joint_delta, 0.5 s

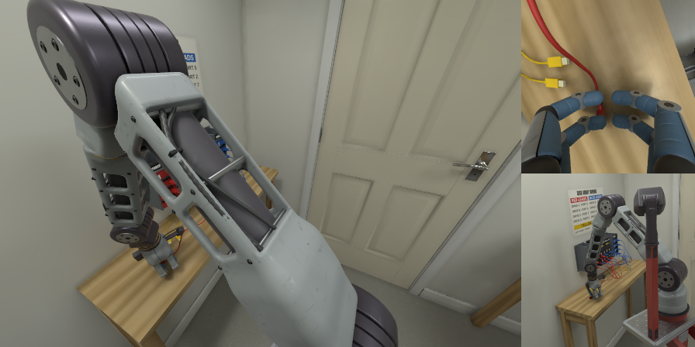R joints -19 38 119 -40 18 -122, 779 121 833, 21 -14 -97, -98 0 -21, 10, tips 18 -13 130, 18 13 130, -18 13 130, -18 -10 128. Torso joints 419. Base. Camera 276 132 1414, 65 -56 -51, -65 -76 0

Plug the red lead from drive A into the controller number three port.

R506507479565514439501i500500500m500500500r500494505
